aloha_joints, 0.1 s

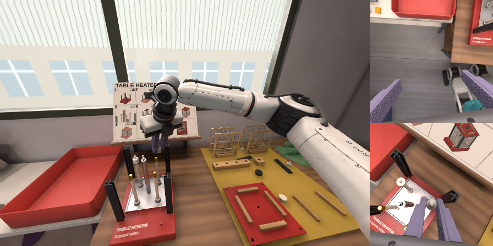R joints 106 26 -88 89 87 -83 47, 573 -77 243, 38 11 -92, 28 -96 0, 21. L joints 155 52 -123 91 128 -111 35, 380 330 394, 0 0 -100, 0 -100 0, 128. Torso joints 306. Base. Head -21 24. Camera 157 -32 530, 86 -32 -40, -35 -94 0
[2.710, 0.903, -2.141, 1.588, 2.227, -1.945, 0.611, 1.00, 1.842, 0.461, -1.532, 1.546, 1.515, -1.455, 0.818, 0.16, 0.306, 0.000, 0.000, 0.000, -0.359, 0.414]

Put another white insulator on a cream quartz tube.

[2.711, 0.903, -2.140, 1.588, 2.228, -1.945, 0.612, 1.00, 1.811, 0.442, -1.536, 1.542, 1.484, -1.418, 0.803, 0.00, 0.306, 0.000, 0.000, 0.000, -0.359, 0.414]
